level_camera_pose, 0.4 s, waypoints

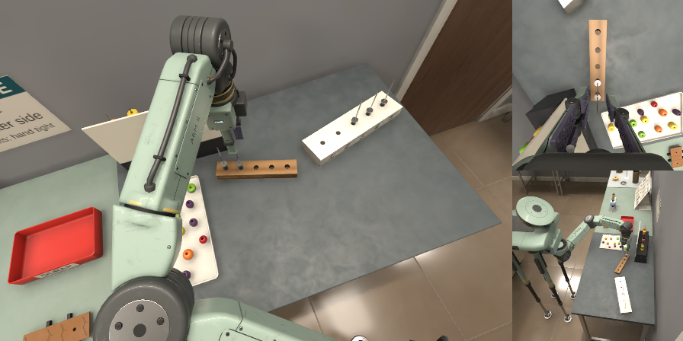R -100 473 337, 0 100 0, -2 0 -100, 28. Base. Camera 1486, -8 88 48, 100 10 0
R475618334500600500498500400028 B500500500

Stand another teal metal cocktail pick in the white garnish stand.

R475642334500600500498500400028
